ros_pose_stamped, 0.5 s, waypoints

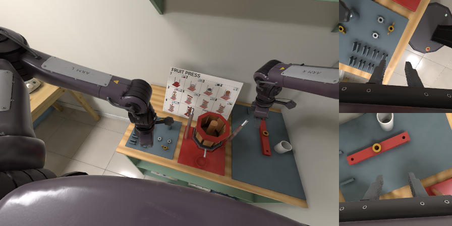R 552 -365 174, -13 -30 -95, -93 37 1, 52. L 339 146 189, 0 0 -100, -97 -25 0, 40. Base. Head 11 54. Camera 128 14 729, 57 11 -82, 19 -98 0
right_pose: {position: {x: 0.5516, y: -0.3647, z: 0.1739}, orientation: {x: 0.554, y: -0.816, z: 0.090, w: 0.138}}
right_gripper: {position: 0.0522}
left_pose: {position: {x: 0.3387, y: 0.1464, z: 0.1895}, orientation: {x: -0.792, y: 0.611, z: 0.001, w: 0.001}}
left_gripper: {position: 0.0397}
base: {forward: 0.0000, left: 0.0000, turn_left: 0.000}
head: {pan: 0.196, tilt: 0.950}

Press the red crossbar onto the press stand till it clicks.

right_pose: {position: {x: 0.5765, y: -0.4594, z: 0.0755}, orientation: {x: 0.654, y: -0.701, z: 0.196, w: 0.207}}
left_pose: {position: {x: 0.3384, y: 0.1462, z: 0.1896}, orientation: {x: -0.792, y: 0.611, z: 0.000, w: 0.001}}
base: {forward: 0.0001, left: 0.0000, turn_left: 0.000}
